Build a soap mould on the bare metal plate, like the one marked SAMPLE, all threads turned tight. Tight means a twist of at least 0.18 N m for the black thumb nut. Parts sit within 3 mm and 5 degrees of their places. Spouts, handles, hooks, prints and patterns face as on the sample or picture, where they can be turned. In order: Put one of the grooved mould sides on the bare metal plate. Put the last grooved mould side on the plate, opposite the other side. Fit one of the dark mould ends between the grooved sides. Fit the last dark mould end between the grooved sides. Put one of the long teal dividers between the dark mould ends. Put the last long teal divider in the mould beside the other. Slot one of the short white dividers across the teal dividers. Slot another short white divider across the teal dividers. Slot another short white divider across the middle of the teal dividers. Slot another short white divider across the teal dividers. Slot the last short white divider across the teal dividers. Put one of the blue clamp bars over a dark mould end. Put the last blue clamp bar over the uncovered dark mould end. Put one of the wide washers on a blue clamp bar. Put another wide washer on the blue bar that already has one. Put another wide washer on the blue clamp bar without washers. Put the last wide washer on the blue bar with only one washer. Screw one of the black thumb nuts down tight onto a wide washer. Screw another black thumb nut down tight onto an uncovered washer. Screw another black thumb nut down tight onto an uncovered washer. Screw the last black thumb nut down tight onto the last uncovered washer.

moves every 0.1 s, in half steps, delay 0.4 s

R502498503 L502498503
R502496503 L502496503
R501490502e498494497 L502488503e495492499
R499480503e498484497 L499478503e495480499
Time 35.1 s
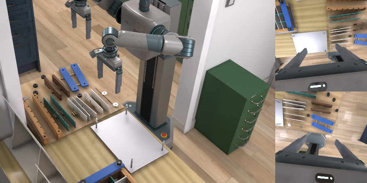C541 R440786706500600500436500577128e405720784 L485789596500600500436500577128e569735608

R499468503e496470498 L499466503e493468499
R500456504e496460498 L499454503e495456499
R500444504e499450498 L502444503e495448499
R502434503e499444498 L502434503e494442501
R502430503e502442499 L502430503e494440501
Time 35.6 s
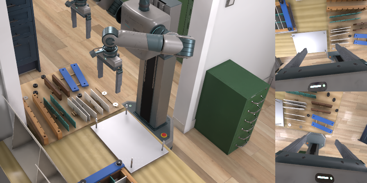C541 R440785706500600500436500577128e405718784 L485787596500600500436500577128e569734608

R502432503e501444497 L500430504e492440502
R499440503e499446498 L500438504e493444499
R499444503e498448497 L499442503e493446499
R499444503e498448497 L499442503e495446499
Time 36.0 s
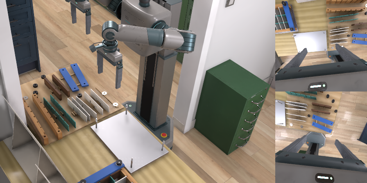C541 R440777706500600500436500577128e405711784 L485779596500600500436500577128e569726608

R501444502e498448497 L501444502e495446499
R502442503e498446497 L502440503e495444499
R502444503e498446497 L502442503e495444499
R502442503e498446497 L500440504e495444499
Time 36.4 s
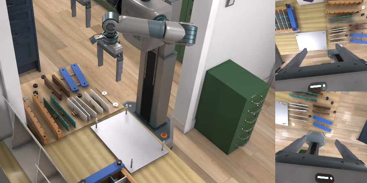C541 R440767706500600500436500577128e406702784 L485769596500600500436500577128e568717608

R500442504e498446497 L500442504e495444499
R500440504e498446497 L500440504e493444499
R500442504e498446497 L500442504e495444499
R499442503e498446497 L502440503e495444499
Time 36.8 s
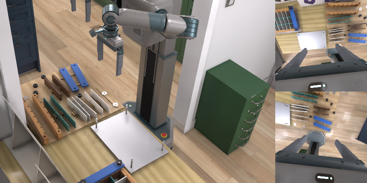C541 R440758706500600500436500577128e406693784 L485760596500600500436500577128e568708608

R501444502e498446497 L502442503e495444499
R501444502e498446497 L501442502e495444499
R502442503e498446497 L499442503e493444499
R500442504e498446497 L499442503e493444499
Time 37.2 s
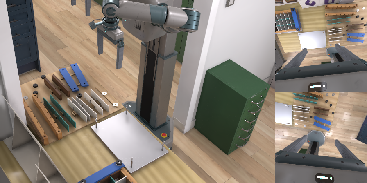C541 R440749706500600500436500577128e406684784 L485751596500600500436500577128e568699608

R500442504e499446498 L500440504e493444499
R500444504e496448498 L500444504e495444499
R500442504e498446497 L502442503e495444499
R502440503e498446497 L502440503e495442499
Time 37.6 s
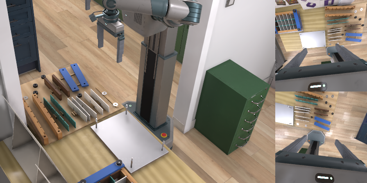C541 R440740706500600500436500577128e406675784 L485742596500600500436500577128e569690608

R502442503e498446497 L502440503e495444499
R502446503e498446497 L500444504e495444499
R500452504e495448496 L500452504e495446499
R500462504e495458496 L500462504e495456496
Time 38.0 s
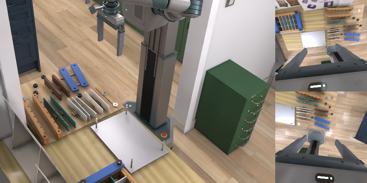C541 R440731706500600500436500577128e405666784 L485734596500600500436500577128e568681608

R500474504e495472496 L502472503e495470499
hold
hold
hold
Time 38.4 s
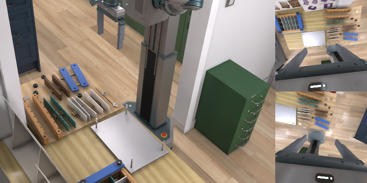C541 R440723706500600500436500577128e405657784 L485725596500600500436500577128e569672608

hold
B500501502
B502507509
B506516522
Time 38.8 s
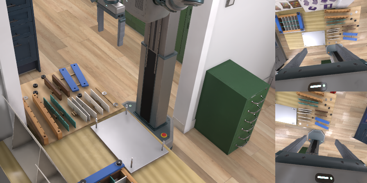C541 R440720706500600500436500577128e405653784 L485722596500600500436500577128e569668608

B509527536
R509498486 L509504486 B512537549
B514546560
B515552569
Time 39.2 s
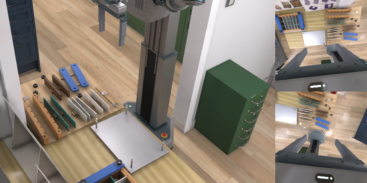C541 R441720705500600500435500576128e405653782 L488721595500600500435500576128e571668607

B515556574
B516558577
B516558577
B515555574
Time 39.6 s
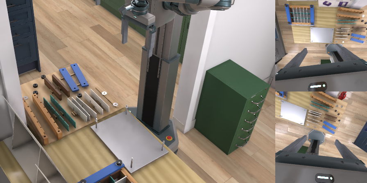C541 R457720674500600500424500565128e409653750 L520722572500600500424500565128e596668599

B514551568
B513544560
B511537550
B509527537
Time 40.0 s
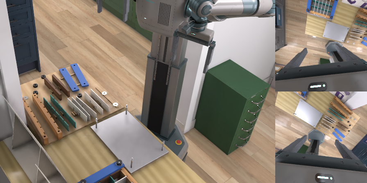C541 R490720635500600500412500547128e425653700 L573722551500600500412500547128e641668594

B506517523
B503506510
hold
hold
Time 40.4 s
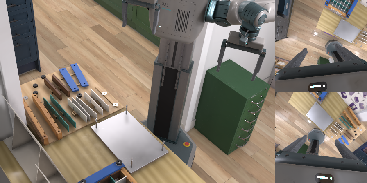C541 R519720612500600500405499532128e445653663 L616722542499600501405499531128e677668596

hold
hold
hold
hold
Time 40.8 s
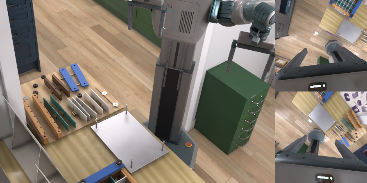C541 R523720609500600500404500529128e450653655 L622722542499600500404499529128e684667598

hold
hold
hold
hold
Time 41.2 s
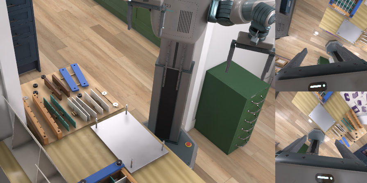C541 R523720609500600500404500529128e451653655 L621722542500600500404500529128e684668598

hold
hold
hold
E491500
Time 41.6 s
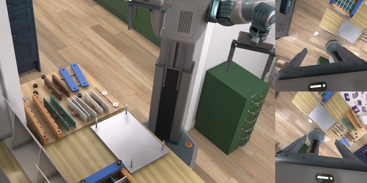C541 R523720609500600500404500529128e451653655 L621722542500600500404500529128e685668598

E469501
E437501
E403502
E375502
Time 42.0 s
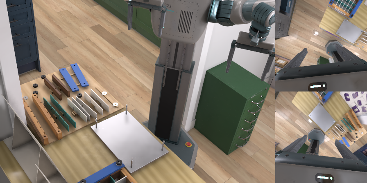C541 R523720609500600500404500529128e451653655 L621722542500600500404500529128e685668598

E358503
E352503
E360502
E380502
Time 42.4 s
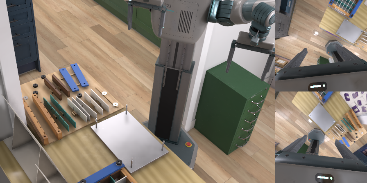C541 R523720609500600500404500529128e451653655 L621722542500600500404500529128e685668598

E410501
hold
hold
hold
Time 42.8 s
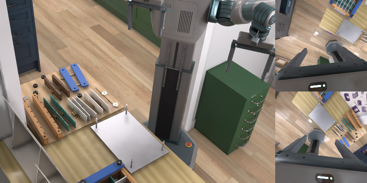C541 R523720609500600500404500529128e451653655 L621722542500600500404500529128e685668598

hold
hold
hold
hold
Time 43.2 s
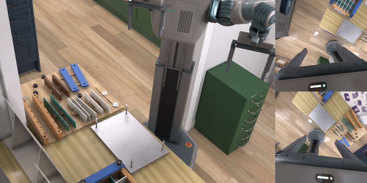C541 R523720609500600500404500529128e451653655 L621722542500600500404500529128e685668598

R482514503500496500477
R460532505500492500460
R428562505500486500466
R402586506500482500472
R381606506500478500500e407590530
R372614507500476500477e404598540
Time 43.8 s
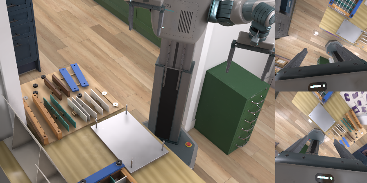C541 R522721609500600500404500528101e451653655 L621722542500600500404500529128e685668598

R369616508500476500500e407602546
R369618508500474500500e413606552
R370618506499474502500e419606557
R368620505499474502500e429602561
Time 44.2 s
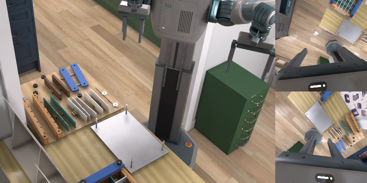C541 R507734609500600500402500518045e439663657 L621722542500600500404500529128e685668598

R368620505499476502500
R368620505499476502500
R368620505499474502500
R368618505499474502500
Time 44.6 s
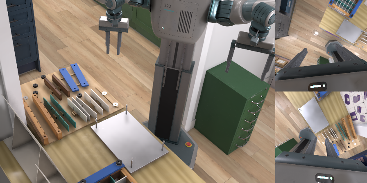C541 R486753610501600500400501504037e424680666 L621722542500600500404500529128e685668598

R367618507499474502500e469574558
R368618505499476502500e475568552
R368618505499474502500e481560545
R368618505499474502500e485556538
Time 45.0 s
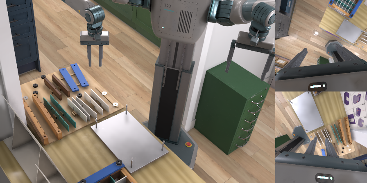C541 R465772610501600500400501490037e415696677 L621722542500600500404500529128e685668598

R368620505499474502500e491550525
R369618504499476502500
R372622503499476502500
R373624504497474501500
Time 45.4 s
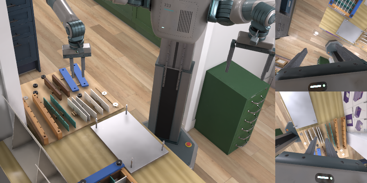C541 R447789610501600500402501478037e410707686 L621722542500600500404500529128e685668598

R381628503496474502500
R389634501496474502500e504548468
R406638499498476503500e509554452
R427638500499478502500e513554445
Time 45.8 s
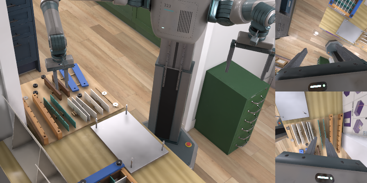C541 R426809611501600501406501465037e408715690 L621722542500600500404500529128e685668598

R454618499499484502500
R479590497497490501500
R493554496
hold
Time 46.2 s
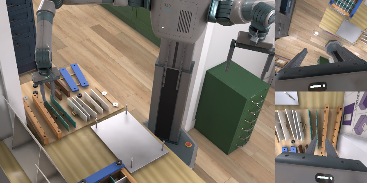C541 R406833612501600501413501450037e409723687 L621722542500600500404500529128e685668598

hold
R504500500499500502500
hold
hold
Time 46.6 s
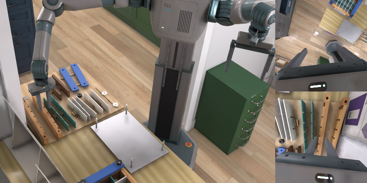C541 R401848612501600501416501445037e410731681 L621722542500600500404500529128e685668598

hold
R506508494
R509522492
R509540492500498500500
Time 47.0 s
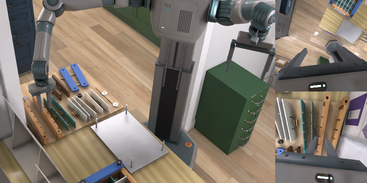C541 R401848612500600500416500445037e410731681 L621722542500600500404500529128e685668598

R507550495
R503550499
R503540499
R501524503
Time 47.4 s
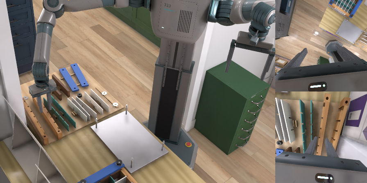C541 R402850611500600500416500445037e411732680 L621722542500600500404500529128e685668598

R502510501
hold
hold
hold
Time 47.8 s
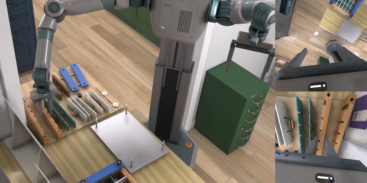C541 R402858610500600500417501444037e412737676 L621722542500600500404500529128e685668598

R502498501500500500463
hold
hold
hold
hold
